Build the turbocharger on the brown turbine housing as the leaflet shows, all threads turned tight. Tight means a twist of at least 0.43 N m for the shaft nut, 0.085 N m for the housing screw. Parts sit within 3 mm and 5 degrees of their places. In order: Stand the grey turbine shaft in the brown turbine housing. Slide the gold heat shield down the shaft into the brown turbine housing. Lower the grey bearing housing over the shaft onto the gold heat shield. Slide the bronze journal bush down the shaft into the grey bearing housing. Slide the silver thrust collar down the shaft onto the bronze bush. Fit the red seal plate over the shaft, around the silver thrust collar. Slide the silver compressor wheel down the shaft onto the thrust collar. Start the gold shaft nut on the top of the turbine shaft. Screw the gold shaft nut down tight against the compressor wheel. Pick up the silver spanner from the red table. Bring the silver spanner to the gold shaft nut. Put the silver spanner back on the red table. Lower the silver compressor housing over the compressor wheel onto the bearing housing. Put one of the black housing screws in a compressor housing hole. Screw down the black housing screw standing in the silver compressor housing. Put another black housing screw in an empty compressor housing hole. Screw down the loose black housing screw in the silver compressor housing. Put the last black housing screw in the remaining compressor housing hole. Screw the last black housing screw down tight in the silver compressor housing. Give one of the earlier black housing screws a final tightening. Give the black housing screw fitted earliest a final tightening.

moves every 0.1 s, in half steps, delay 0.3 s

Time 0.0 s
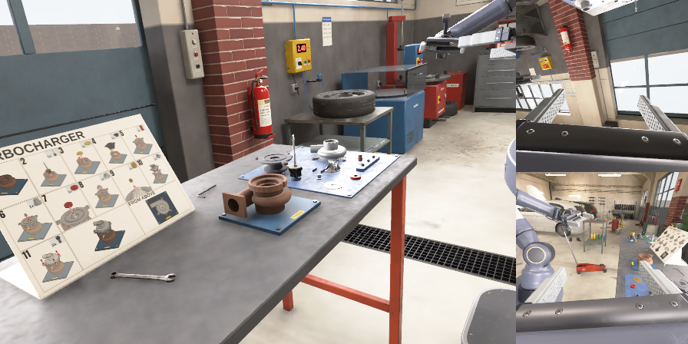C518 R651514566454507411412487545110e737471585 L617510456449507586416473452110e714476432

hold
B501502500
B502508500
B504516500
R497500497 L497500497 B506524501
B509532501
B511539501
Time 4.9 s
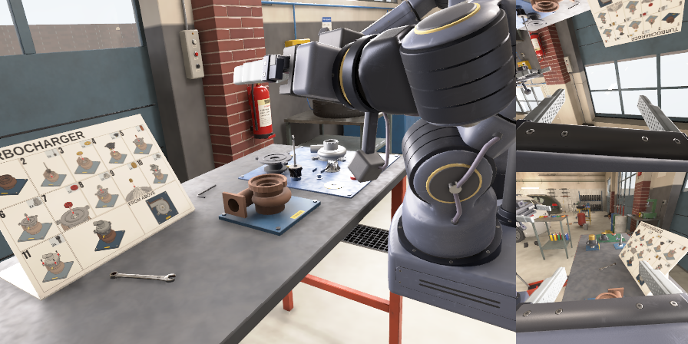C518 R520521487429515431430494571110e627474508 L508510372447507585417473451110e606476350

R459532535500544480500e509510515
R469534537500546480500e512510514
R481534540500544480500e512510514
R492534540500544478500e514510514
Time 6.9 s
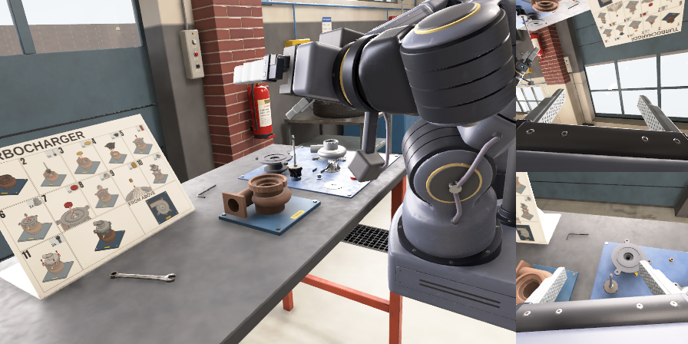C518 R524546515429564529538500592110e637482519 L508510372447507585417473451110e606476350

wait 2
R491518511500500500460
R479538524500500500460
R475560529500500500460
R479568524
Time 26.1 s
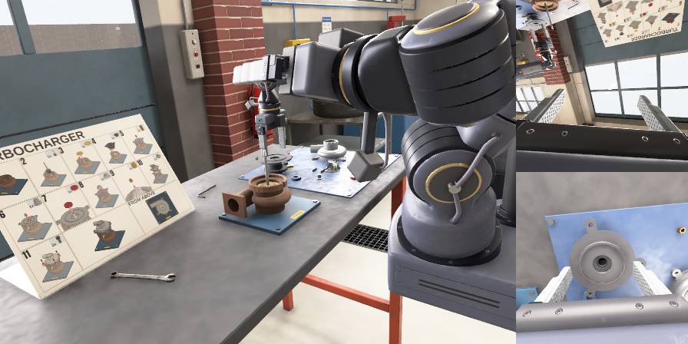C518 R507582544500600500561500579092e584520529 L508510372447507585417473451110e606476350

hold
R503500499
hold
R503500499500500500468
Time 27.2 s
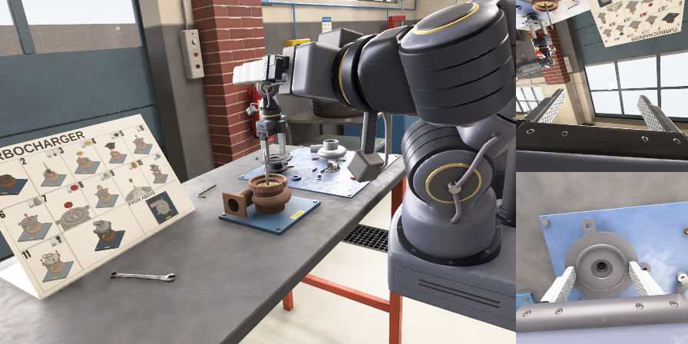C518 R507586543500600500561500579079e584521529 L508510372447507585417473451110e606476350

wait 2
R503476499
R502450496500502500500
R498416484501504503500
R497392466501508503500
R497392445500512500500
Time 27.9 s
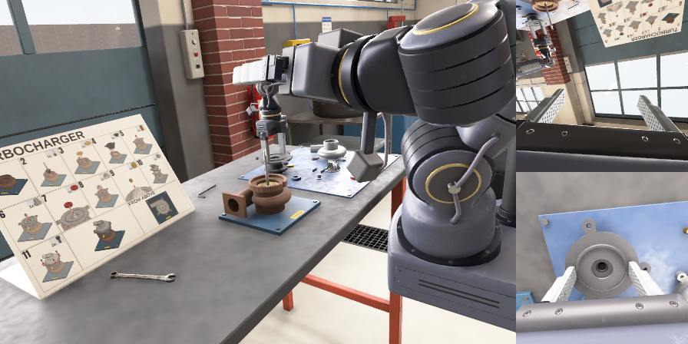C518 R508583544501600500561500579079e584520529 L508510372447507585417473451110e606476350

R495406429500518500500
R492426414500522500500
R492432406499524502500
R492434399500524500500
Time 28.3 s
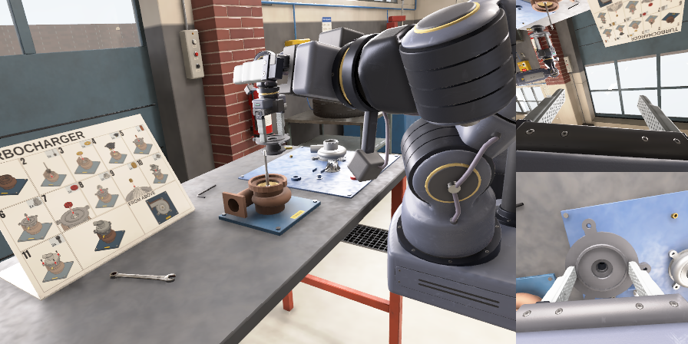C518 R507564534501600500568500574079e584510524 L508510372447507585417473451110e606476351

R493436402500524500500
R493438404500526500500
R493436402500526500500
R494438404502524501500
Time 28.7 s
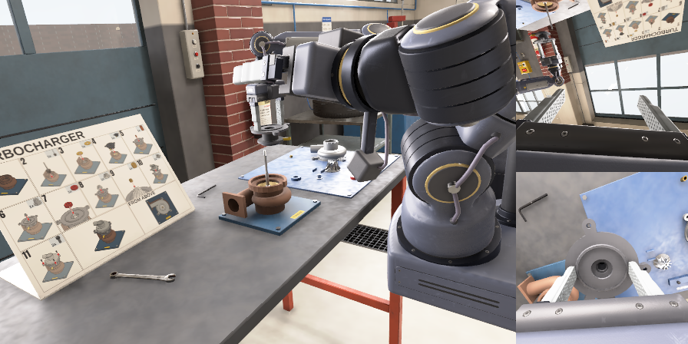C518 R505553515500600500579500561079e582502518 L508510372447507585417473451110e606476350

R494438404500524500500
R493436402499526502500
R493438404499526502500
R493444404500524500500
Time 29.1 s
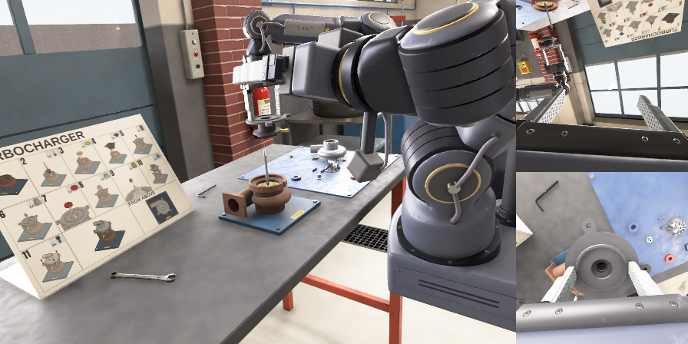C518 R503541495501600500589499545079e579496508 L508510372447507585417473451110e606476350

R496458407500522500500
R496492422500520500500e479502467
R497530440500516500500e485514489
R500558470500510500500e490518509
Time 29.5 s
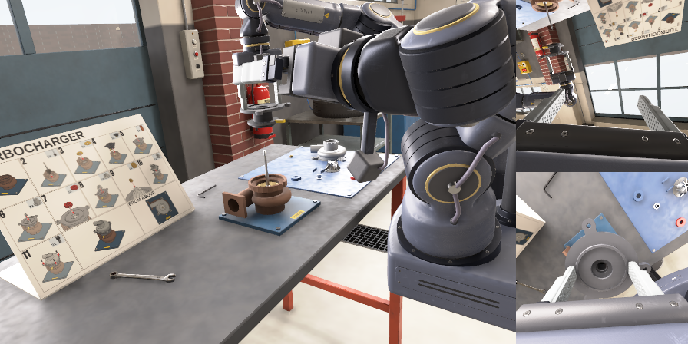C518 R501532475500600500596500529079e574492497 L508510372447507585417473451110e606476350

R503566488e497516518
R504568500e500516522
R504570500
R504568502
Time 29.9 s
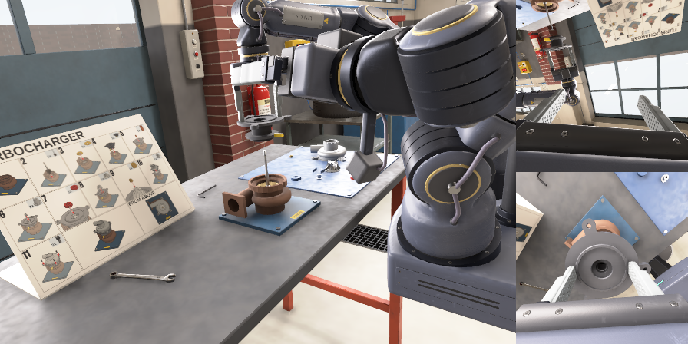C518 R500542467500600500598500521079e571495498 L508510372447507585417473451110e606476350

R504564502
R504556502
R504540500
R504518500
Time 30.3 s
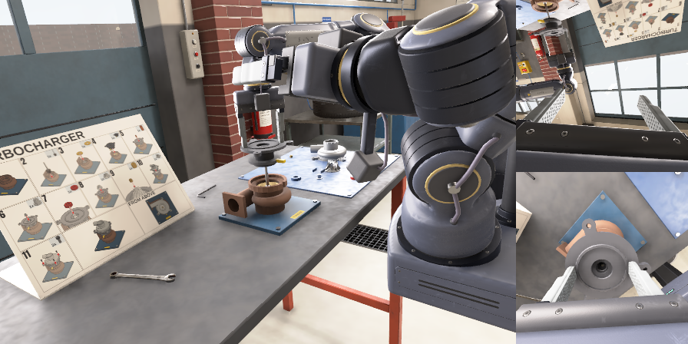C518 R500558467500600500598500521079e570499502 L508510372447507585417473451110e606476350

hold
R502490501
hold
R503492499
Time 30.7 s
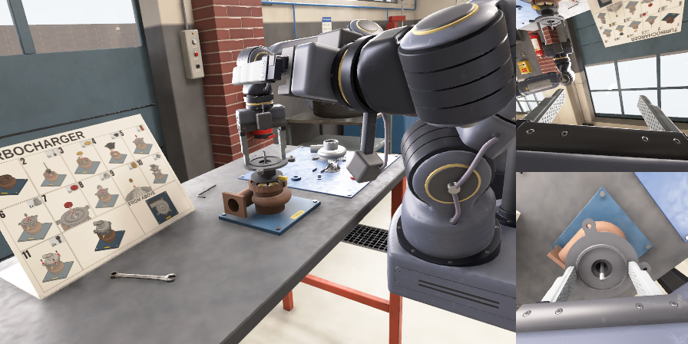C518 R500565467500600500598500521079e570501503 L508510372447507585417473451110e606476350

R504498502
R506504502
R506508502
R504506500
hold
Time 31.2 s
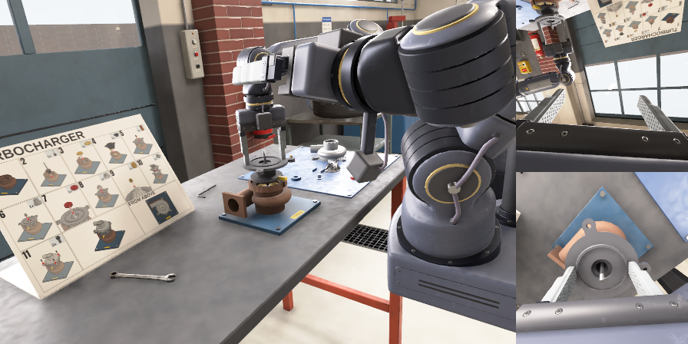C518 R500566467500600500598500522079e570502503 L508510372447507585417473451110e606476350

R502494501
hold
hold
hold
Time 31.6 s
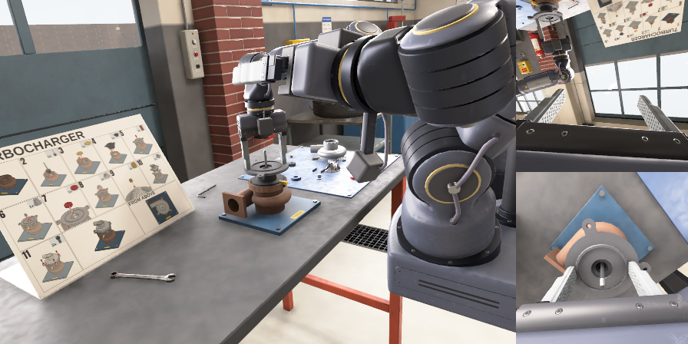C518 R500568467500600500598500522079e569502504 L508510372447507585417473451110e606476350

hold
R504490500
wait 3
R504494502
R504498502
hold
R502500501500500500513
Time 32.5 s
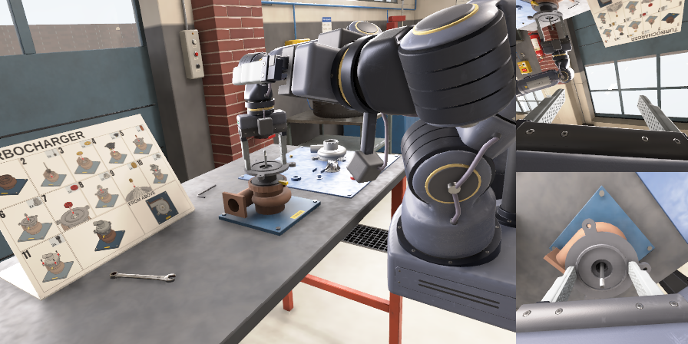C518 R500568467500600500598500521079e570502504 L508510372447507585417473451110e606476350

hold
hold
hold
hold
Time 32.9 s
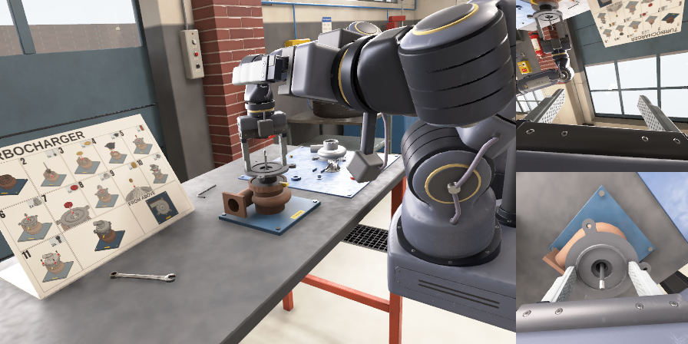C518 R500569467500600500598500521079e569503504 L508510372447507585417473451110e606476350

R504500500
hold
hold
hold
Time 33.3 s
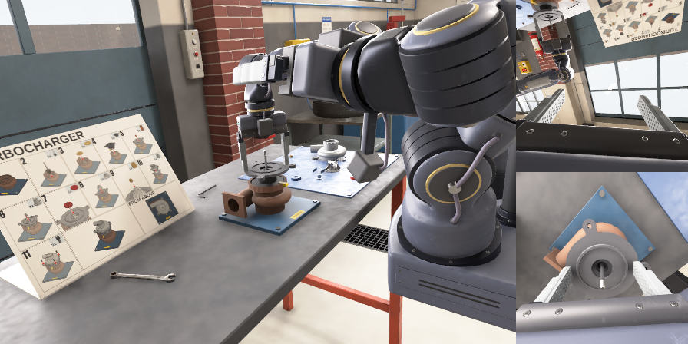C518 R500569467500600500598500522092e569503504 L508510372447507585417473451110e606476350

R502470501
R506440502500500500460
R515414515504498502460
R533414531509498504460
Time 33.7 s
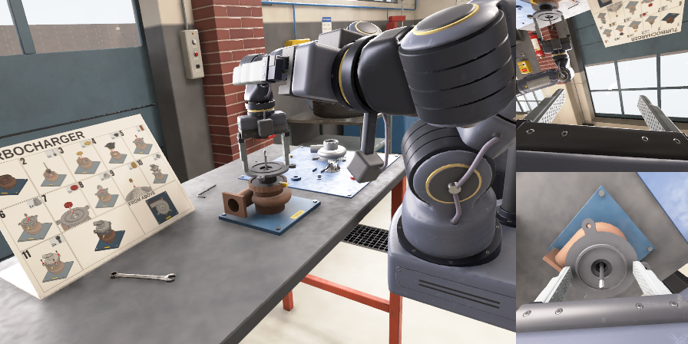C518 R501567467500600500598500521092e570502504 L508510372447507585417473451110e606476350

R554438557516498504460
R572476576519496506460
R579506585521496507500
R583516587523496507500e589466542
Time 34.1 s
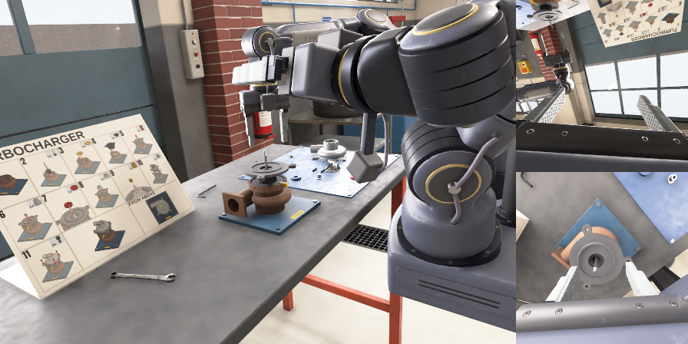C518 R506552473498600506597501523056e578493505 L508510372447507585417473451110e606476350

R581520586524496506500e587472534
R579520585524494506500
R579520585524494506500
R580520583523496507500
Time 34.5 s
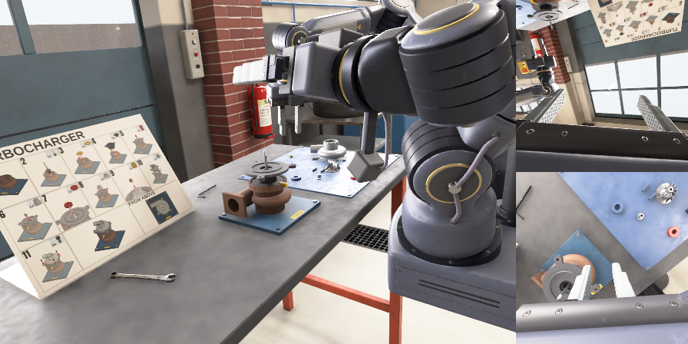C518 R522554490493597521597502526030e596486513 L508510372447507585417473451110e606476350

R578520583523496507500
R581520586523496507500
R581520586524496506500e587476484
R579520585524496506500e583478478
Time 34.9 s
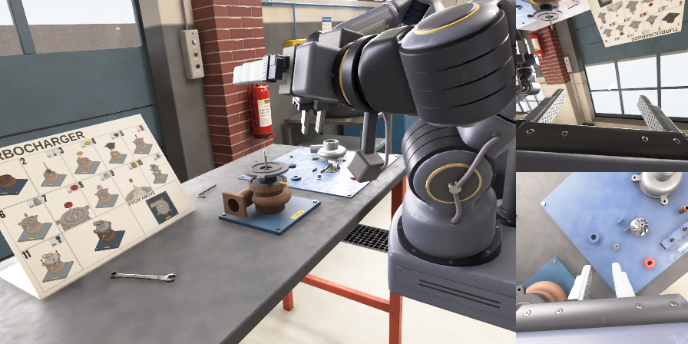C518 R538559508487592536596502530030e614480514 L508510372447507585417473451110e606476350

R578520583523496507500e573476470
R579518585523496507500e568474461
R578518583523496507500e558478459
R576520582523494507500e548486464
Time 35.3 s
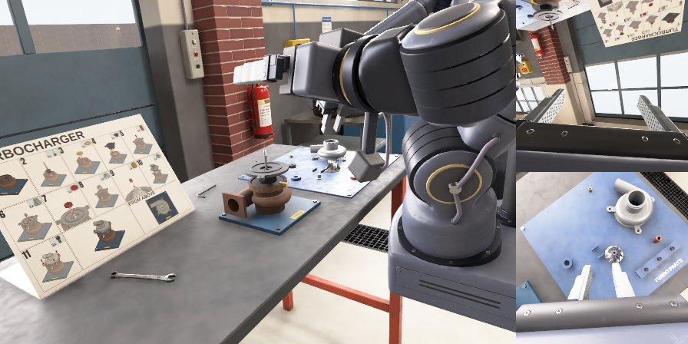C518 R554563525481584550594502533030e631474509 L508510372447507585417473451110e606476350

R577526580523496507500
R574536577522496505500
R559558561518496503500
R542576546514496504500
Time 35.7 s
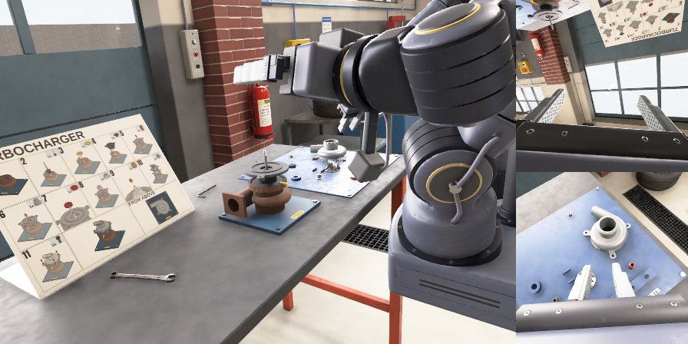C518 R570568542475574562593501536030e642471502 L508510372447507585417473451110e606476350

R520576524
R507560509
R500532500502500501500
R500512500
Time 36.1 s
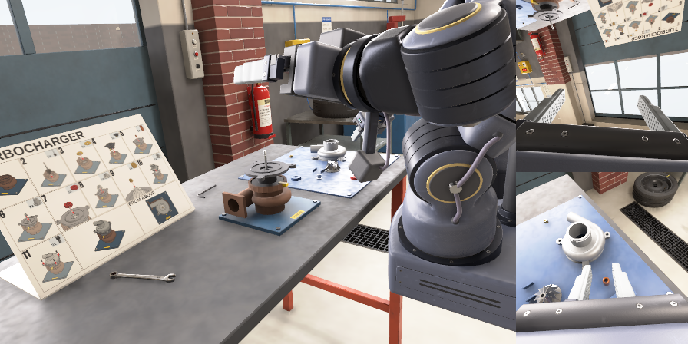C518 R579582552472568568592500538030e642479514 L508510372447507585417473451110e606476350

hold
R500498500
hold
hold
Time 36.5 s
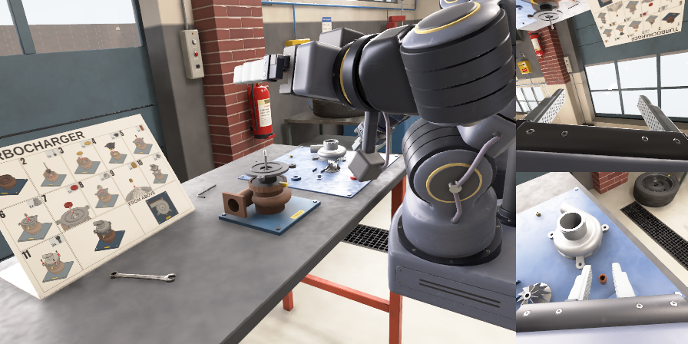C518 R579586552472567569592500538030e641483519 L508510372447507585417473451110e606476350

R498498499
R498500499
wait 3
R500510500
R500522500
R500528500
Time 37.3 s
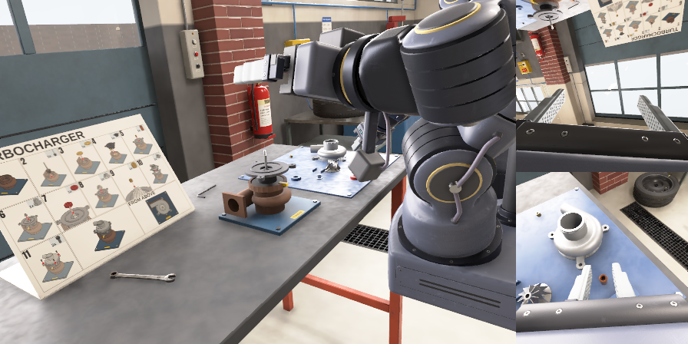C518 R579586552472567569592500538030e641483519 L508510372447507585417473451110e606476350

R500524500
R501514498
hold
hold
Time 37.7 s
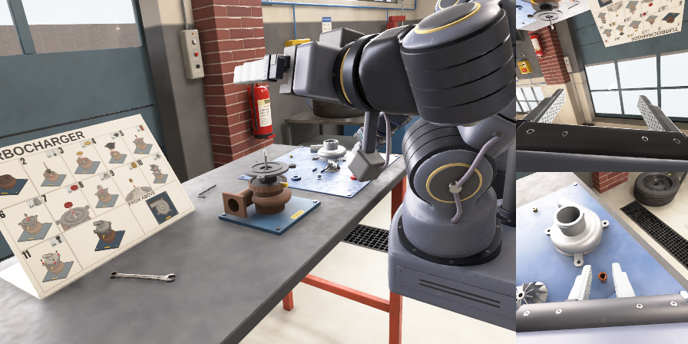C518 R579591552472567568592500538030e640488524 L508510372447507585417473451110e606476350

R500500500500500500479
hold
hold
hold
hold
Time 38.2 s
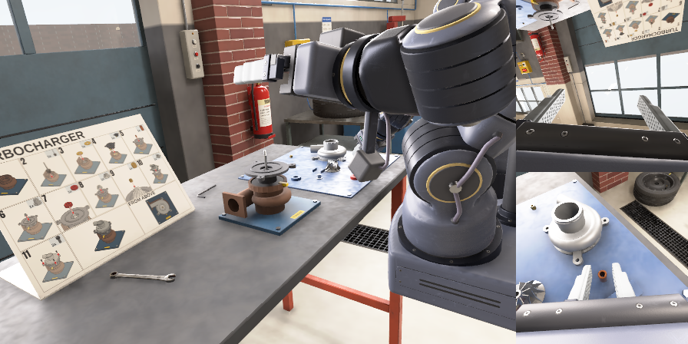C518 R579592552472567569592500538030e640489525 L508510372447507585417473451110e606476350

hold
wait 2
R496470494500498500500
R486444486500496500500
R462430460500486500500
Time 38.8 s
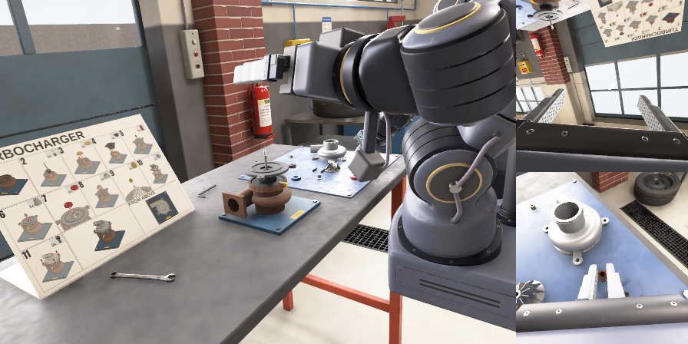C518 R579592552472567569592500538013e640489525 L508510372447507585417473451110e606476350

R439440438500478500500
R426444423500472500500
R423450420500472500500
R419450419500470500500e486482477
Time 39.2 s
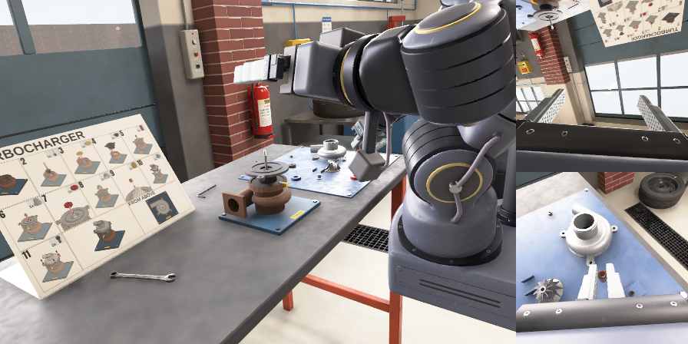C518 R572580545466567566589500546013e639479515 L508510372447507585417473451110e606476350

R420450417500470500500
R419450419500470500500
R423452420499470502500
R421450419499470502500
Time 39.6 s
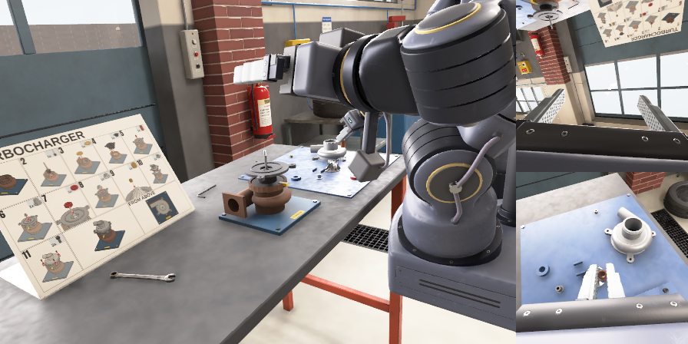C518 R556570529454567558578499563013e636475509 L508510372447507585417473451110e606476350

R422450417500470500500
R425452419500472500500
R425452419500472500500e468506508
R425450421499470502500e464510513
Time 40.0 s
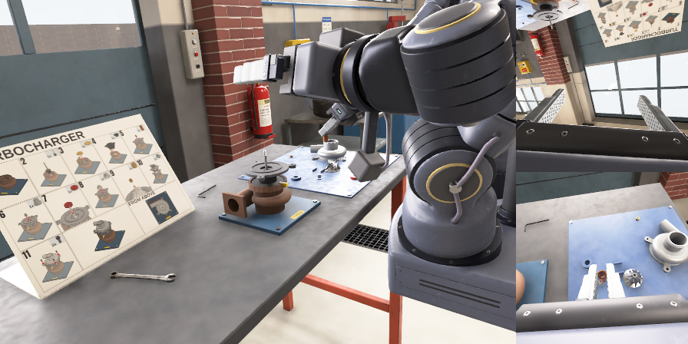C518 R540560512443567547563500578013e631473506 L508510372447507585417473451110e606476350

R423452420499470502500
R422450417499470502500
R424450416500470500500
R425450419500472500500
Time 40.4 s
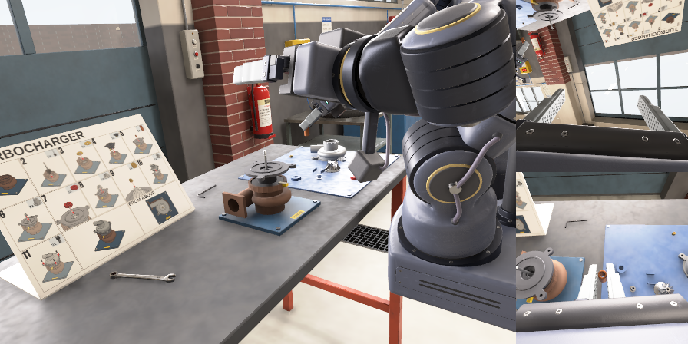C518 R524550496434567534546500589013e624474508 L508510372447507585417473451110e606476350

R426450417500470500500
R428456418499472502500e432524506
R434466425499474502500
R454500448500482500500
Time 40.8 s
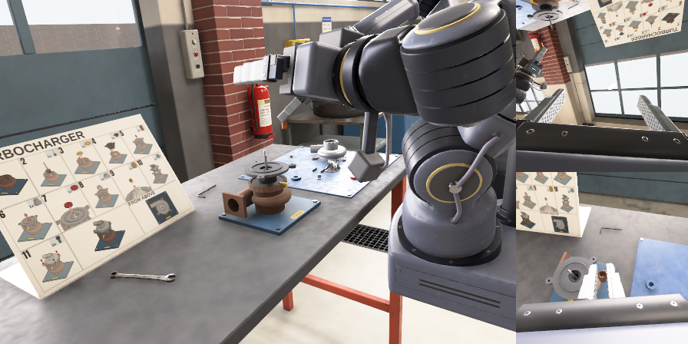C518 R509540478429567520527500596013e612477509 L508510372447507585417473451110e606476350

R478530476500490500500
R494530493
R501512498
hold
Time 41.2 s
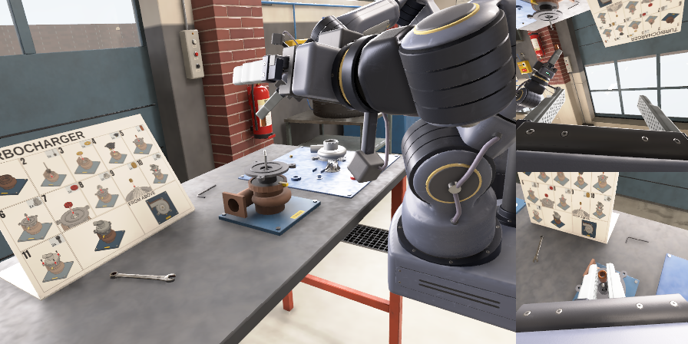C518 R499539467427567510514500599013e600481510 L508510372447507585417473451110e606476350

hold
hold
hold
R504498502
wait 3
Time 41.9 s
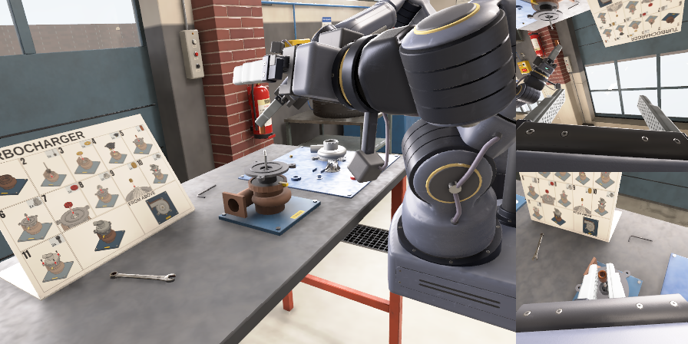C518 R498541467427567510513500599013e600482510 L508510372447507585417473451110e606476350

R502520501
R502542501
R502552501
R502546501
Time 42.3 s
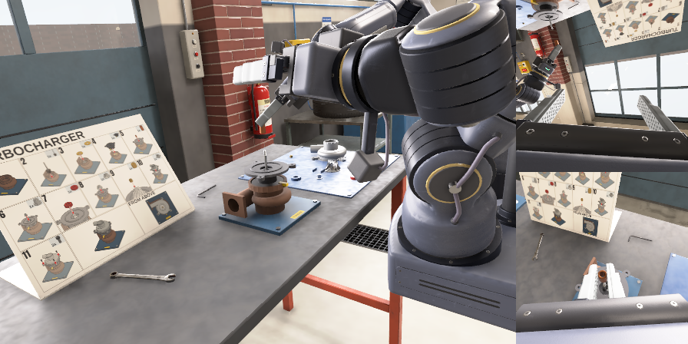C518 R499542467427567510513500599013e599482510 L508510372447507585417473451110e606476350

R503542499
R502540501
R502546501
R502556501
